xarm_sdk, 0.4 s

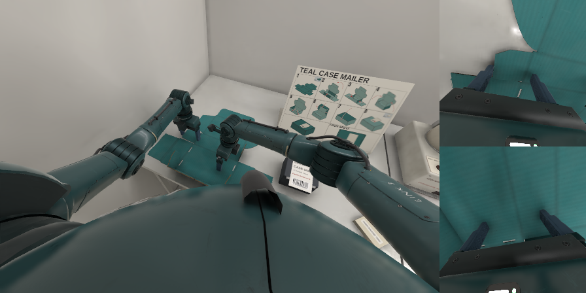R 475 59 775, 2 8 -100, 96 -27 0, 109. L 564 241 784, 0 -4 -100, -27 -96 4, 79. Base. Head 11 54. Camera 99 13 1377, 58 11 -81, 18 -98 0
right.set_servo_cartesian([474.8, 58.6, 775.4, -180.0, -4.6, 74.3])
right.set_gripper_position(843)
left.set_servo_cartesian([563.7, 241.3, 783.8, 177.8, -0.4, -15.4])
left.set_gripper_position(610)
base.move(0.0, 0.0, 0.0)
head.move(10.5, 54.0)

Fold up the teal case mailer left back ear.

right.set_servo_cartesian([474.6, 58.5, 765.5, -179.8, -5.1, 74.3])
right.set_gripper_position(846)
left.set_servo_cartesian([559.2, 223.3, 801.7, 193.3, -0.2, -15.4])
left.set_gripper_position(602)
base.move(0.0, -0.1, 0.0)
